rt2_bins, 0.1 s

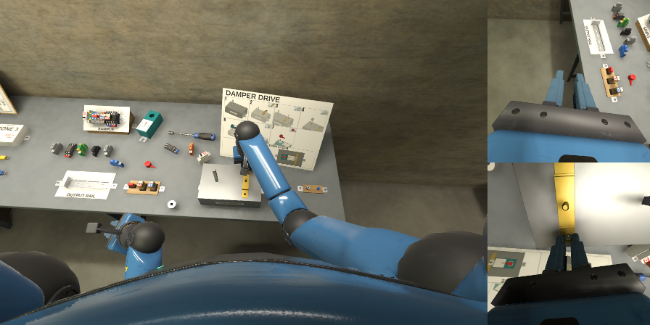R 510 -32 97, 0 0 -100, -4 100 0, 14. L 260 376 204, 26 72 -64, 94 -34 -1, 22. Base. Camera 95 -3 881, 49 -2 -87, -4 -100 0

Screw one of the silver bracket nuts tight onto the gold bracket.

0 127 129 128 128 128 175 217 128 128 128 128 128 128 196 128 128 128
